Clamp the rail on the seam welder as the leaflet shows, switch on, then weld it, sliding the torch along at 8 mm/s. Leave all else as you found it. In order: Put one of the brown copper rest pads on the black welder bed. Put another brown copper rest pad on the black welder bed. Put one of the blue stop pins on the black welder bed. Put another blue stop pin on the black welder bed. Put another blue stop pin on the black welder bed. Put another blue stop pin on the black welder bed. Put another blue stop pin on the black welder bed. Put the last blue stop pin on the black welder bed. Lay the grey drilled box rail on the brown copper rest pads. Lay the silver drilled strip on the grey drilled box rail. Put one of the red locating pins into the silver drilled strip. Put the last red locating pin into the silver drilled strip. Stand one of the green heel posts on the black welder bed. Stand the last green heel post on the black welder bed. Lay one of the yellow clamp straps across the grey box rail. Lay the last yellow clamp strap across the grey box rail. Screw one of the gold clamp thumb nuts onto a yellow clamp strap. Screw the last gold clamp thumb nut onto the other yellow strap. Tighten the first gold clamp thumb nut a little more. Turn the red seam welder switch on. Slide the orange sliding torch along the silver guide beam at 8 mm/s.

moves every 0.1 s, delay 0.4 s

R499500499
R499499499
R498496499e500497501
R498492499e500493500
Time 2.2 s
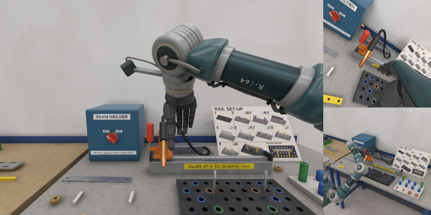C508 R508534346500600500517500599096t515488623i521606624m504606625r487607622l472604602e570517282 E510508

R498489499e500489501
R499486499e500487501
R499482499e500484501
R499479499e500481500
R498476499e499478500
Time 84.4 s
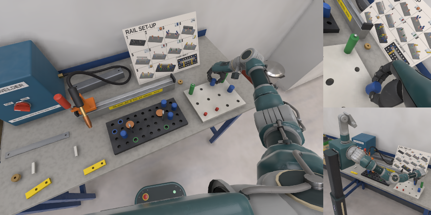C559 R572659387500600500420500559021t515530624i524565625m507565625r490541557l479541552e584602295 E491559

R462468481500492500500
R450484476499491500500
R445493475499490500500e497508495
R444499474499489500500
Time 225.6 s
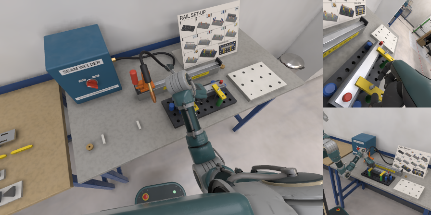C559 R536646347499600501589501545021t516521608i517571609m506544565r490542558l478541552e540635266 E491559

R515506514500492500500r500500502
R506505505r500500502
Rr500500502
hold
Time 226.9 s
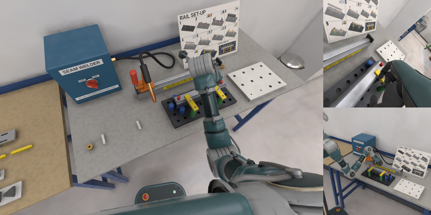C559 R549638361499600500576501565030t517517612i515580616m506543574r490541566l478540559e551631275 E491559

hold
Rt499499500
hold
hold
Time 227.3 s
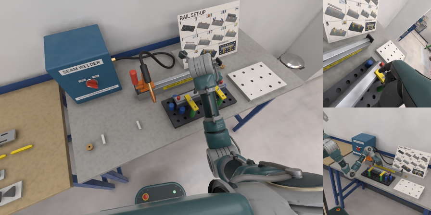C559 R549638361499600500576501565069t517490623i515604624m506543574r490541566l478540559e551631275 E491559

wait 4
B503499500
B512495500
B526490500
B538485500
B544483499
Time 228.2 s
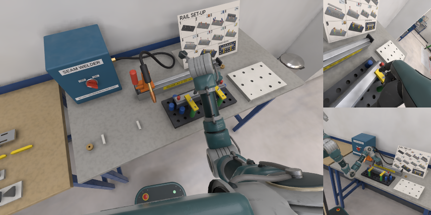C559 R549638361499600500576501565072t515488623i515606624m506543574r490541566l478540559e551631275 E491559

B544482499
B538485499
B527489500
B512495500
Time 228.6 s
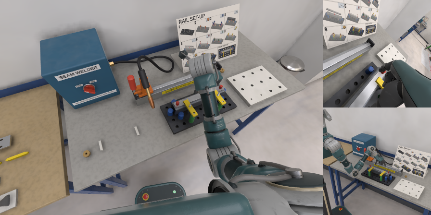C559 R550638362499600500576501565072t515488623i515606624m506543574r490541566l478540559e551631274 E491559

hold
hold
hold
hold
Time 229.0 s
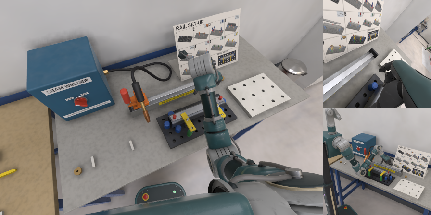C559 R549639360499600500576501565072t515488623i515606624m506543574r490541566l478540559e551631272 E491559

hold
hold
hold
hold
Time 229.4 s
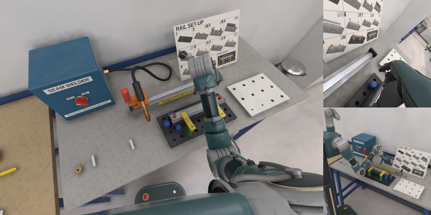C559 R549638361499600500576501565072t515488623i515606624m506543574r490541566l478540559e552631275 E491559

hold
hold
hold
hold
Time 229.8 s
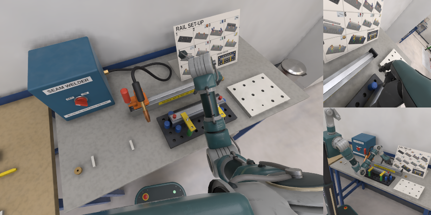C559 R549638361499600500576501565072t515488623i515606624m506543574r490541566l478540559e551631275 E491559

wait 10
R503495503500498500500t500505501i500488502
R508492508500495500500t500510501i500483502
R518493518500491500500t500512501i500484501
R527497526500486500500t500513500i500488500
R534498532500483500500t500512500i500488500
R536498535501481500500t500512500i500488500
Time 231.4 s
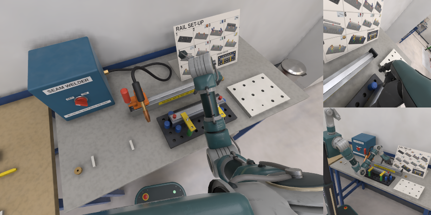C559 R550638361499600500576501565069t515489623i515602624m506543574r490541566l478540559e552631275 E491559

R536499536501481499500t500512500i500495500
R536499535501481499500t500501500
R536498535501481500500t500505500i500492499m500500499r500500499l501500500
R536499535501481500500t499500500i500498500m499500500r500499500
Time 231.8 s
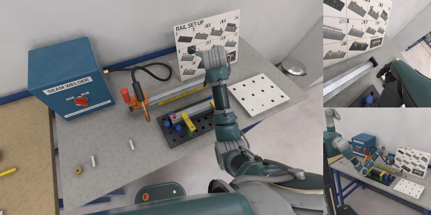C559 R559636371499600499563501577042t515506624i515582625m506543574r490541566l478540559e559627280 E491559

R536502535501481500500t500504500m500500501
R535507534501482500500t500504500i500499500m500500501
R529518529501485500500t501513498i501488498m500500498r500501498l500500499
R522530522501488499500t500502500i500499500m500500499r500501500l500499500
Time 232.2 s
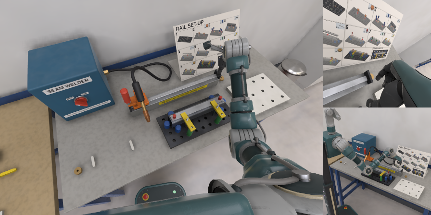C559 R574636386499600499541501591031t515514625i515575625m506544574r490541566l478540559e569619287 E491559

R513540512501493499500i499505500m500500501
R506543504501496499500m500500501r500500501
R500545499
R498543498
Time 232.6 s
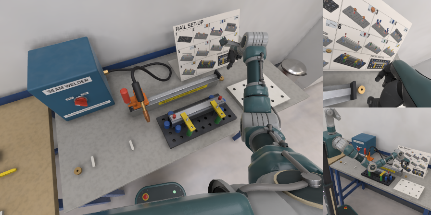C559 R587640399499600499518501598021t515521624i516570625m506543574r490540566l479540559e575609295 E491559

R498535498
R498524499
R499511498
R499503498
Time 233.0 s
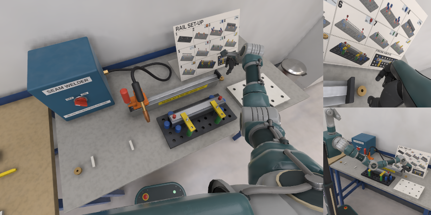C559 R591656403500600499511501599025t515519625i515574625m506543574r490540566l479539559e573607298 E491559

hold
hold
hold
hold
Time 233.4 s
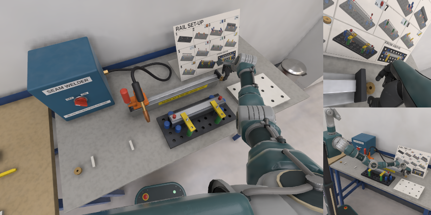C559 R591668403500600499511500599025t515519625i515574625m506543574r490540566l479539559e571607299 E491559

hold
R499498498
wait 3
R498500498
R498502498
R497504499
R498504499
R497504499
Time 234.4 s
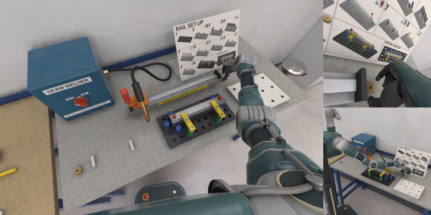C559 R591668403500600500511500599025t515519625i515574625m506543574r490540566l479539559e571607299 E491559

R498505499
R497505499
R498505499
R498505498
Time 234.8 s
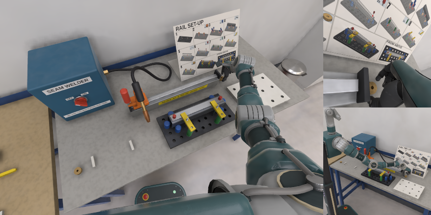C559 R591670403500600500511500599025t515519625i515574625m506543574r490540566l479539559e571607300 E491559

R499504498
R499504498
R499504498
R499503498
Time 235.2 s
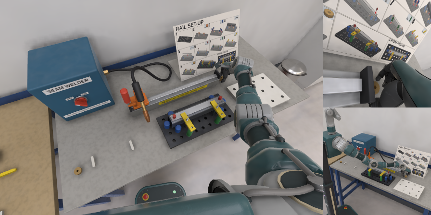C559 R590672404500600500511500599025t515519625i515574625m506543574r490540566l479539559e570606301 E491559

R499498497
hold
Rt500501500
hold
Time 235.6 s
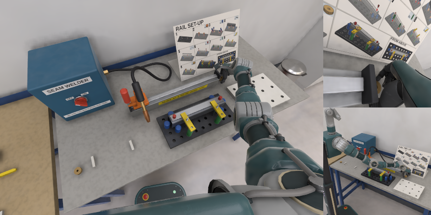C559 R590674404500600500511500599026t515519625i515574625m506543574r490540566l479539559e569605302 E491559

hold
hold
R498498498t500504500i500498501
R498497499t500505500i500496501
Rt500505500i500495500
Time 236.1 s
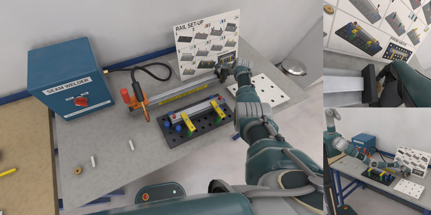C559 R590674403500600500511500599025t515519625i515574625m506543574r490540566l479539559e569606301 E491559

R499497498t500505500i500493500
Rt500504500i500494500
Rt500504500i500494500
Rt500503499i500495499
Rt501509497i502490497m500500498r500500498l500501499
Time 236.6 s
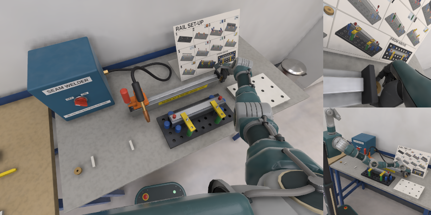C559 R590673404500600500511500599018t515524625i515571626m506543574r490540566l479539559e569605301 E491559

Rt501516495i502484495m500500497r500500497l501500497
Rt501518495i502483495m500500497r500500497l501500497
Rm500500497r500500497l501500497
Rm500500497r500500497
